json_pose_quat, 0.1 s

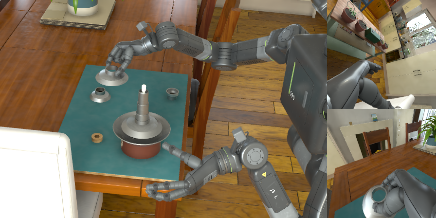R 596 -354 1031, 58 34 -74, 51 -86 1, 26, tips 15 16 124, 14 71 125, 7 45 62, -10 42 56, -22 42 51. L 521 289 1130, 90 -43 -1, -39 -83 41, 96, tips 15 12 123, 21 -106 124, 4 -106 125, -13 -107 122, -28 -104 102. Base. Camera 692 1267 1958, -14 -82 -55, -99 13 6
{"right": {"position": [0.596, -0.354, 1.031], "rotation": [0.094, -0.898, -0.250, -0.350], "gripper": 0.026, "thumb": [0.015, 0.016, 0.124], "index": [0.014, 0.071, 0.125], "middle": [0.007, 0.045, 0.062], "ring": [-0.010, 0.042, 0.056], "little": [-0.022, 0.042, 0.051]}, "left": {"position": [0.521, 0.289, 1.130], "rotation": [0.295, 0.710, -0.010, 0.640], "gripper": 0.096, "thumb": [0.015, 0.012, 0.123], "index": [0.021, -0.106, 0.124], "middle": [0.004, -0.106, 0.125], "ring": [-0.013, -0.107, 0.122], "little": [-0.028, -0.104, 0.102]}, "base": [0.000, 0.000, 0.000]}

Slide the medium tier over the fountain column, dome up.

{"right": {"position": [0.567, -0.320, 1.070], "rotation": [0.112, -0.886, -0.289, -0.345], "gripper": 0.011, "thumb": [0.016, 0.037, 0.120], "index": [0.017, 0.051, 0.120], "little": [-0.021, 0.041, 0.051]}}
